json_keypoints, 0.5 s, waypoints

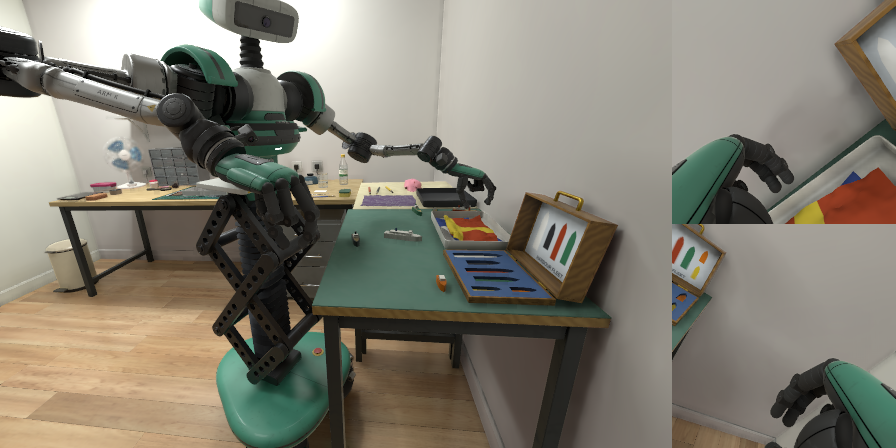R 414 -396 200, 25 2 -97, 96 9 25, 21, tips 14 29 124, 24 65 125, 7 65 126, -10 40 66, -21 39 60. L 615 280 110, 23 7 -97, -93 -27 -24, 44, tips 15 -18 124, 24 -76 125, 6 -76 125, -10 -40 66, -22 -39 59. Base. Camera 659 -720 347, -46 84 -30, 88 47 -4
{"right": {"points": [384.6, -398.5, 316.4, 394.4, -397.9, 195.1, 433.8, -394.2, 205.1], "thumb": [14.5, 28.9, 124.3], "index": [23.6, 64.7, 125.3], "middle": [6.5, 64.7, 125.5], "ring": [-9.9, 40.5, 66.0], "little": [-21.4, 39.3, 59.5]}, "left": {"points": [587.9, 271.4, 226.1, 585.6, 271.2, 102.0, 644.9, 288.7, 117.2], "thumb": [15.2, -17.6, 124.0], "index": [23.9, -76.2, 125.2], "middle": [6.1, -76.3, 124.8], "ring": [-9.9, -40.2, 66.1], "little": [-21.5, -39.0, 59.5]}, "base": [0.0, 0.0, 0.000]}

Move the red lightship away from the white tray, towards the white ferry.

{"right": {"points": [384.4, -398.2, 316.5, 394.4, -397.8, 195.2, 433.8, -394.0, 205.3], "thumb": [14.4, 28.7, 124.3], "index": [23.8, 65.1, 125.4], "middle": [6.6, 65.2, 124.7], "ring": [-9.9, 40.5, 65.6], "little": [-20.8, 39.6, 59.6]}, "left": {"points": [580.3, 384.0, 222.7, 569.5, 373.6, 99.5, 611.7, 420.2, 108.2], "thumb": [15.3, -18.2, 124.0], "index": [23.8, -75.4, 125.2], "middle": [6.0, -76.4, 124.7], "ring": [-9.9, -40.4, 65.5], "little": [-20.9, -38.8, 59.1]}}
